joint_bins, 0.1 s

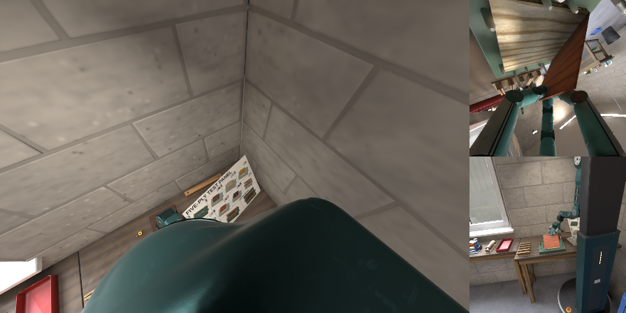R joints -13 1 81 28 -74 -137, 303 221 135, -48 71 -51, -65 10 75, 0, tips 0 -10 153, 6 3 150, -5 3 151. Torso joints 835. Base. Camera 83 -47 968, 41 -37 -83, -66 -75 0

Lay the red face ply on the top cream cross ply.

126 128 128 124 128 132 0 128 118 135 138 134 137 117 134 138 128 128 128 128
